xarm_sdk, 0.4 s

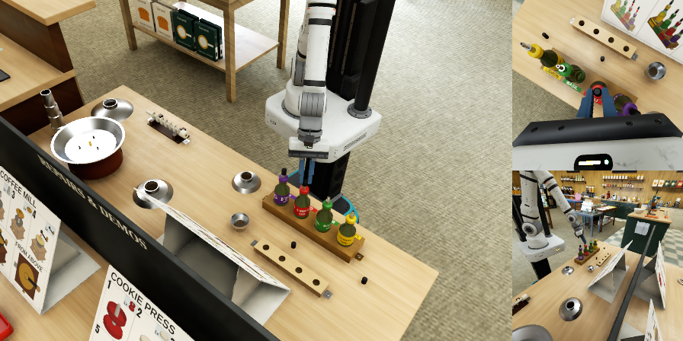R 353 289 183, 29 30 -91, 71 -70 0, 14. Camera 1032 823 1086, -47 -52 -72, -76 66 2
arm.set_servo_cartesian([353.3, 289.1, 182.5, -179.9, -24.5, 45.3])
arm.set_gripper_position(108)

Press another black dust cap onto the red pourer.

arm.set_servo_cartesian([350.7, 290.2, 179.4, -179.9, -23.8, 45.3])
arm.set_gripper_position(0)
